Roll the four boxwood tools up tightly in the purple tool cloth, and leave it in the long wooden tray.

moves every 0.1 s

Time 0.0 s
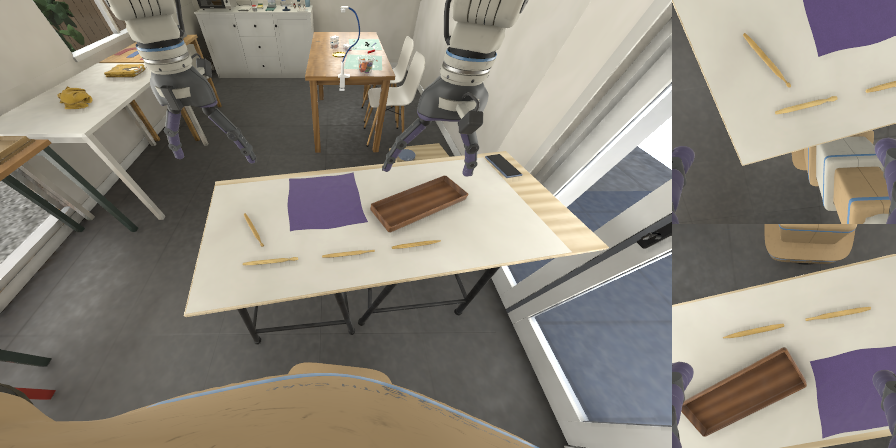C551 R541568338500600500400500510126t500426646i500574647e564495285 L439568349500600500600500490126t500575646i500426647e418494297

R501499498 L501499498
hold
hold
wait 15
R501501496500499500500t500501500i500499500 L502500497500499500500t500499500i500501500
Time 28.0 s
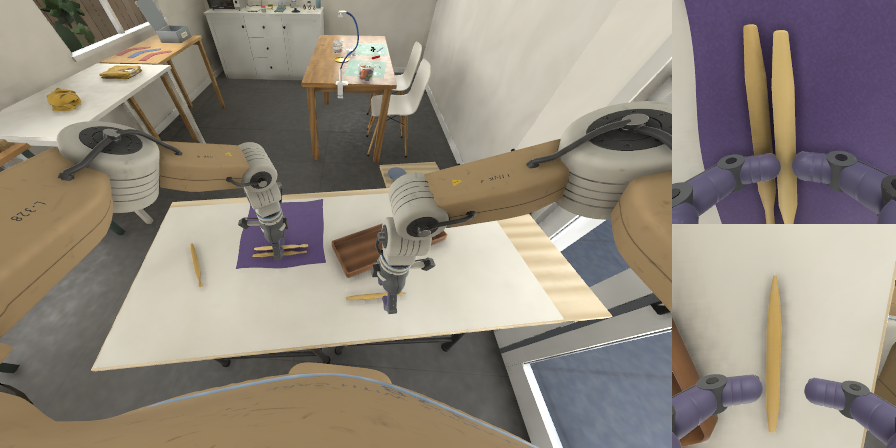C551 R527638307500600500508500400027t500478630i500521630e571538299 L458648346500600500493500600007t500513630i500490630e426549313

R498499506500499500500 Lt500499499i500502499
R498499504 Lt500501500i500499500
Lt500503500i500497500
Lt500505500i500495500
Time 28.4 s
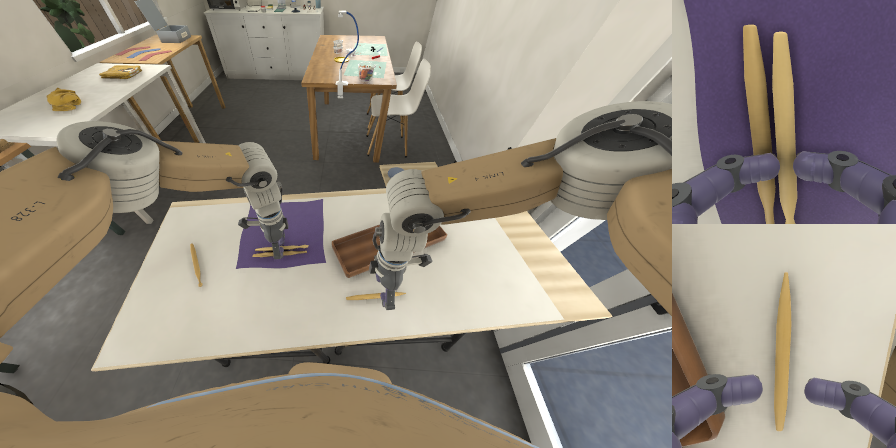C551 R527638309500600499509499400027t500478630i500521630e570538299 L458648346500600500493500600009t500515630i500489630e426548312

L500497498t500507500i500490500
R501498499 L500491498
L500483499
L499475498
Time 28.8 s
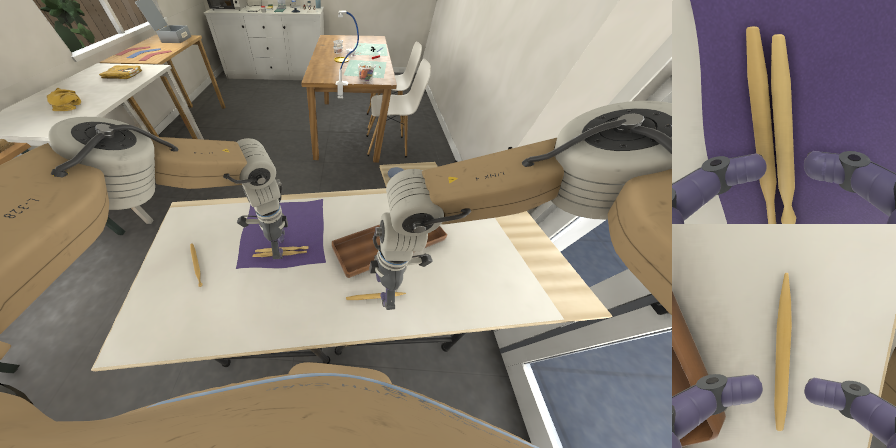C551 R527638309500600500509500400027t500478630i500521630e570538299 L458645346500600500493500600024t500521630i500480630e425546313

L497469498
L490473496499505500500
L481482494499511500500
L474490493500515500500
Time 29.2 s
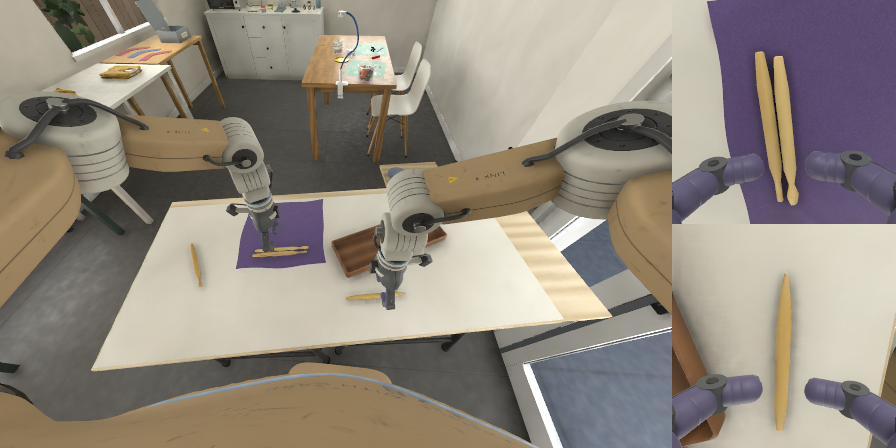C551 R527638309500600500509500400027t500478630i500521630e570538299 L453635345500600500501500600026t500522630i500479630e418539313

L470494493500517500500
L468496492499518500500
L468497492499518500500
L468498491500518500500
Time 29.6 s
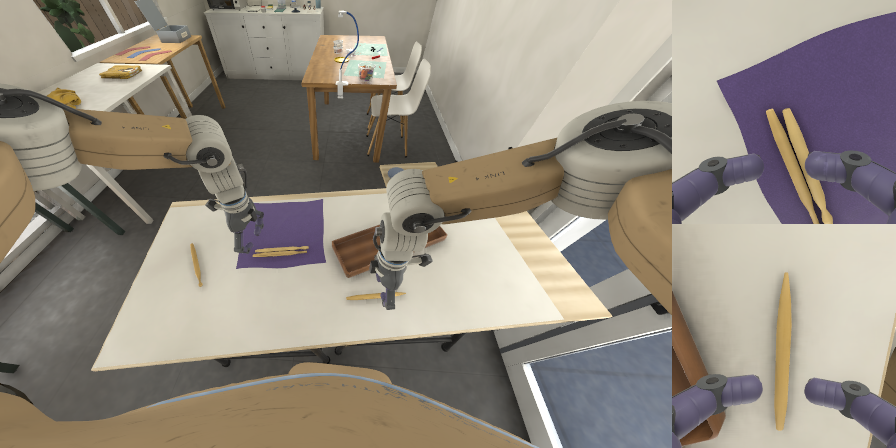C551 R527638309500600500509500400027t500478630i500521630e570538299 L440634342501600500526500596026t500522630i500479630e406536310

L469498492500518500500
L468499492500518500500
L468500492500518500500
L469500492500518501500
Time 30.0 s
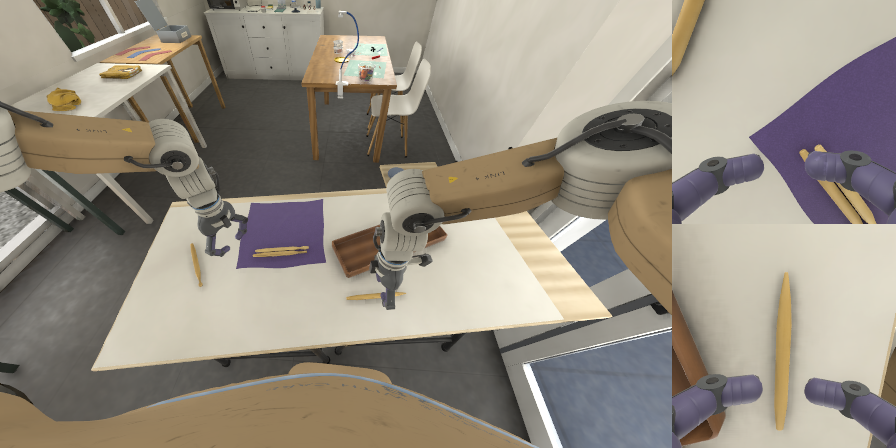C551 R527638309500600500509500400027t500478630i500521630e570538299 L427634339501600500551500586026t500522630i500479630e396534305

L468501492500518501500
L468503492500518500500
L468504492500518500500e479508487
L469504492500518500500e481510487
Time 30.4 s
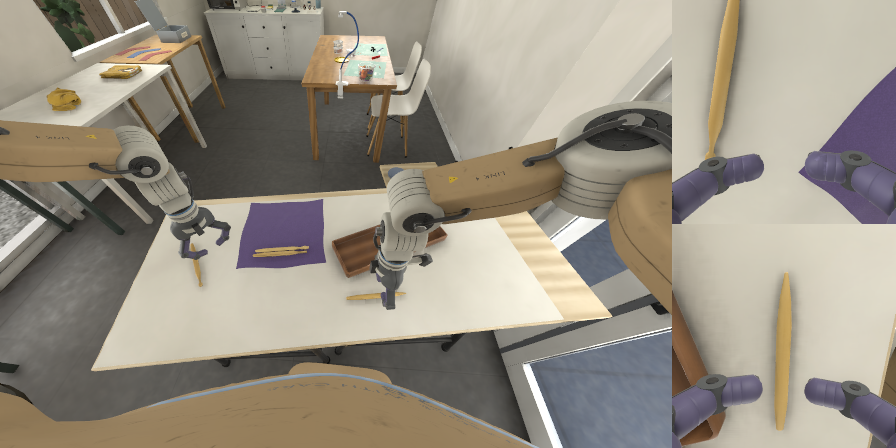C551 R527637309500600500509500400027t500478630i500521630e571537299 L413635337501600500572500570026t500522630i500479630e387534300

L469504491500518500500
L471503492500516500500
L476502493500513501500e489507491
L486500496501508501500
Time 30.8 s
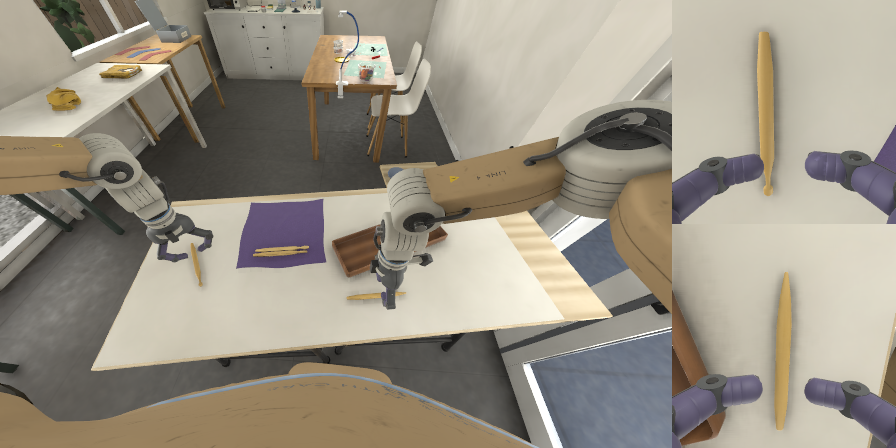C551 R527637309500600500509500400027t500478630i500521630e571537300 L401637334501600499586500551026t500522630i500479630e380536294

hold
hold
L502498499500500500500
hold
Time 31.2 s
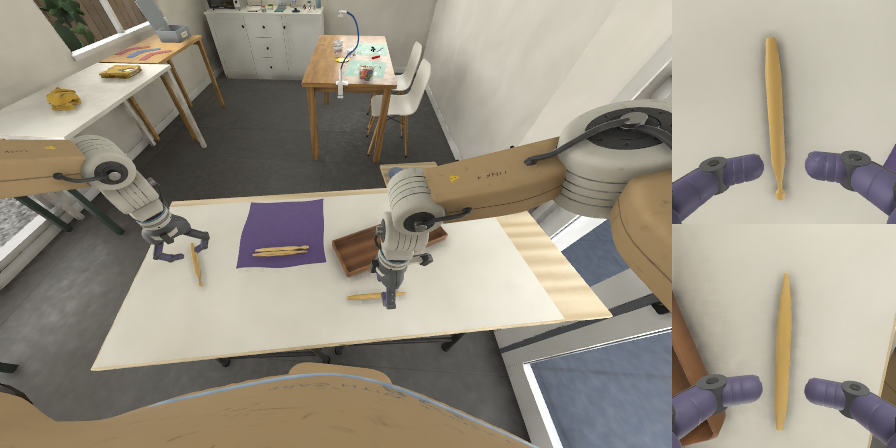C551 R527637309500600500509500400027t500478630i500521630e571537300 L399637334500600500587500549026t500522630i500479630e379537293

R500501499 L501500499
R498508498 L499508498
R496516498501500501500 L497516498
R496520498 L496519498
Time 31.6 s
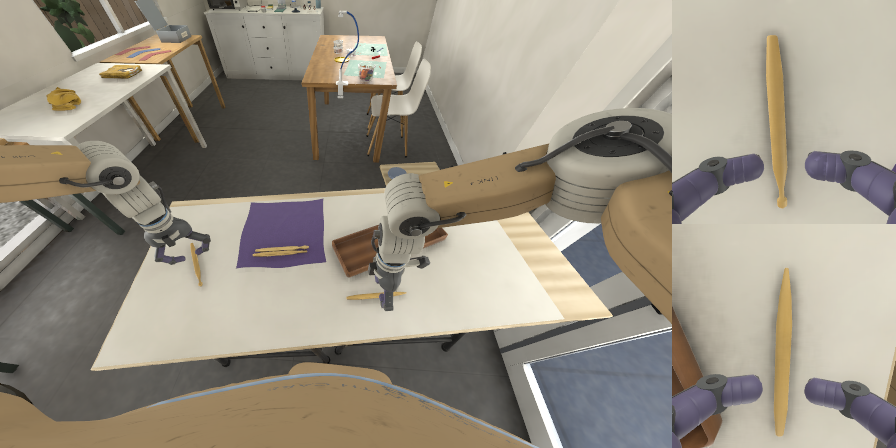C551 R526641309500600500508500400027t500478630i500521630e570540300 L399641334500600500587500549026t500522630i500479630e379539294

R497521498 L498519498
R499518499500501500500 L499517498
R500515499 L500514498
R500511498 L501510498
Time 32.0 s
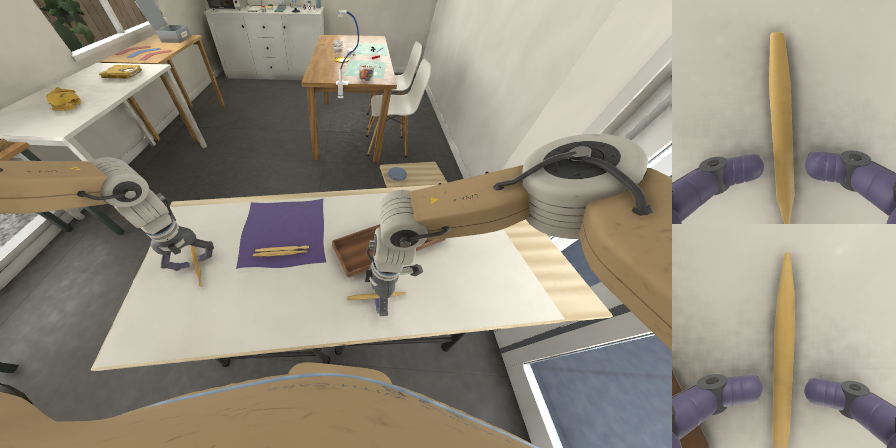C551 R525649309500600500508500400027t500478630i500521630e567546299 L398649334500600500587500549026t500522630i500479630e381544295

R501507498 L501506498
hold
Lt500500501
Ri500500501 Li500499501
Rt500500501
Rt500505501i500496501 Lt500495501i500504501
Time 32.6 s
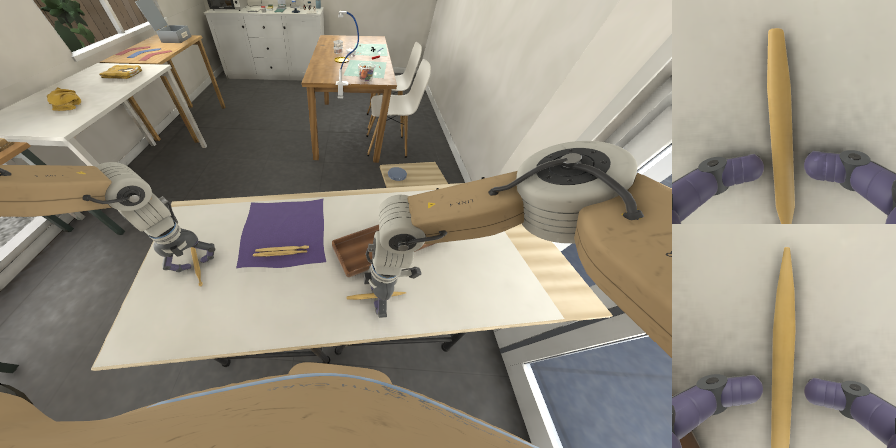C551 R525651309500600500508500400026t500478630i500521630e567548299 L398651334500600500587500549025t500521630i500479630e381545295

hold
Ri500495500
Rt500503500i500495500 L501499499t500497500i500504500
R501499499i500495500 Li500505500
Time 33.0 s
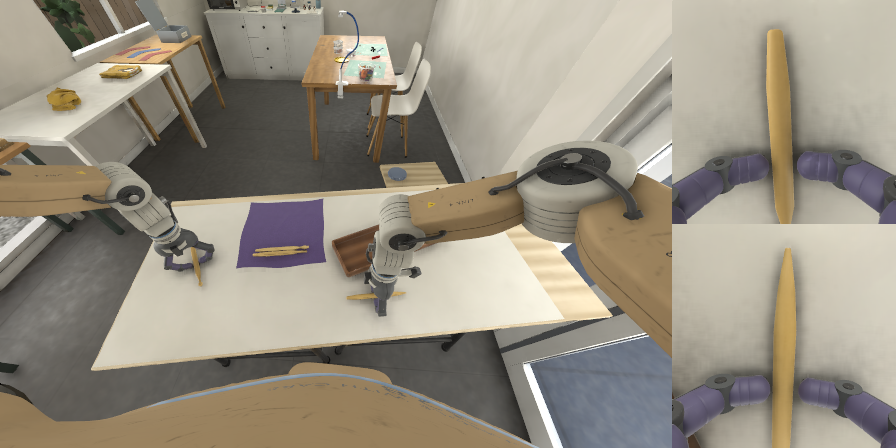C551 R525651309500600500508500400017t500483630i500516630e567548299 L398651334501600500587500549017t500516630i500483630e381545295

Rt500502500 Lt500498500
Rt500503500i500496500 Lt500497501i500504501
Rt500503500i500496500 L500498498i500504501
Rt500501500i500496500 Lt500497500i500500501
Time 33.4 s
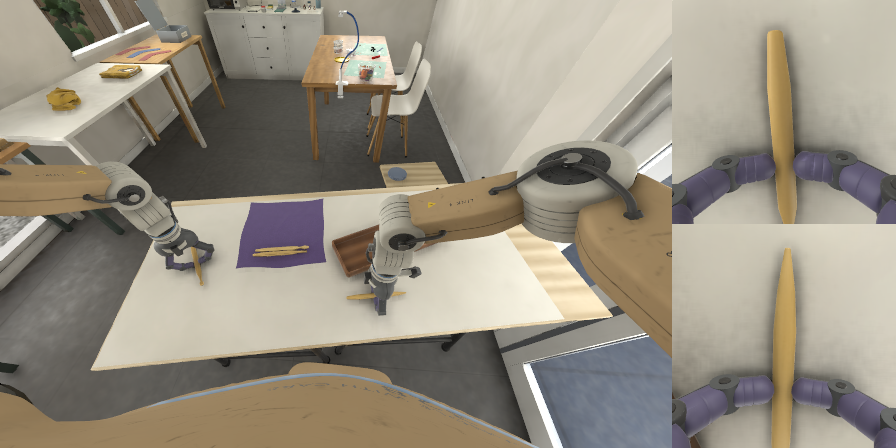C551 R525651309500600500508500400011t500485630i500513630e567548299 L398651334501600500587500549011t500514630i500487630e381545295

Ri500498499 Lt500500499i500502499
R501500499t500502498i500496497 Lt500498498i500505497
Rt500504497i500493496 L501499498t500497497i500508495
Li500507496
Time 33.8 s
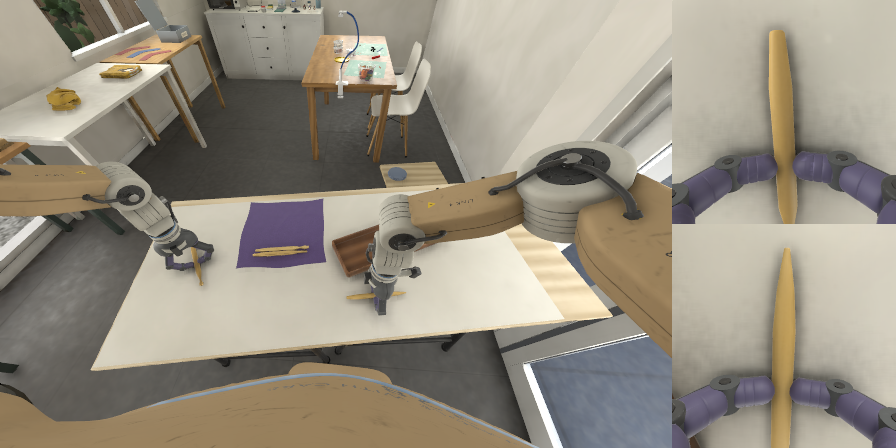C551 R525651309500600500508500400009t500486629i500511629e567548299 L398651334500600500587500549008t500514629i500489630e381545295

Rt500505498i500493497 Lt500495498i500507497
hold
hold
R501491498 L501491498i500507497
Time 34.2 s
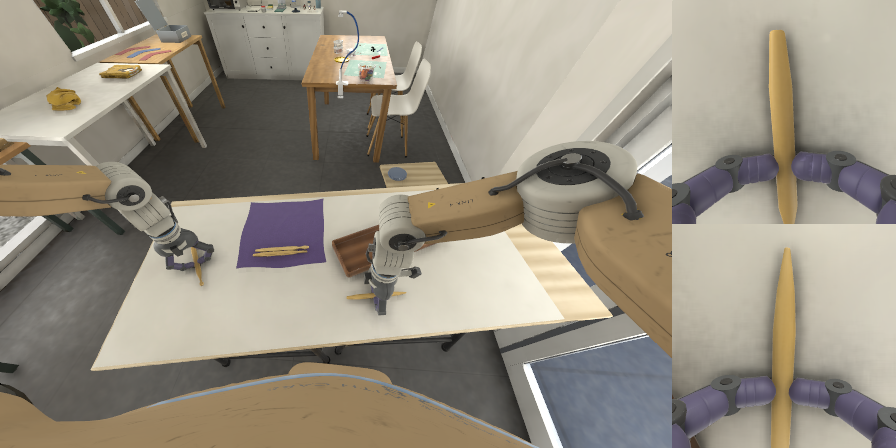C551 R525651309500600500508500400008t500487629i500511629e567548299 L398651334500600500587500549008t500513629i500489630e381545295

R501482498 L501482498
R502472499 L501472499
R504466501 L503466499500499500500
R515466509500504500500 L509467501499496501500
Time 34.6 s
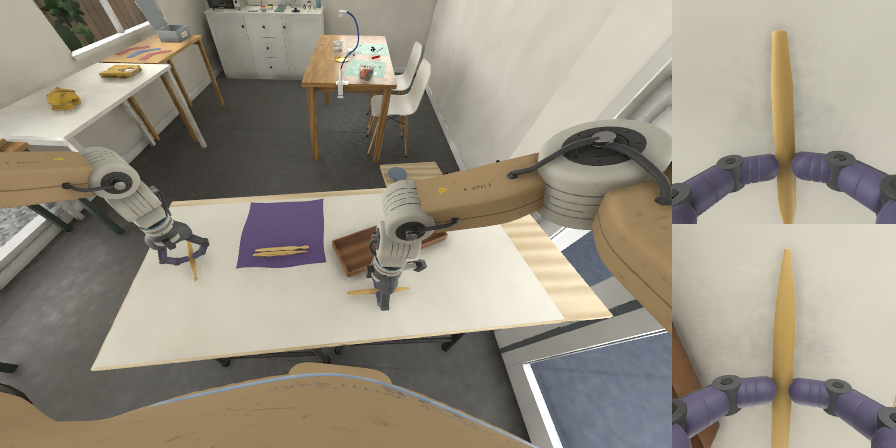C551 R525641309500600500508500400007t500487629i500511630e570541299 L398641334501600500587499549007t500513630i500489630e379539293

R527472519500509500500 L516474503499492501500
R537482527500512500500 L526483506499487500500
R541492530500513500500 L532491508500484500500
R542499531500514500500 L534495508500482500500
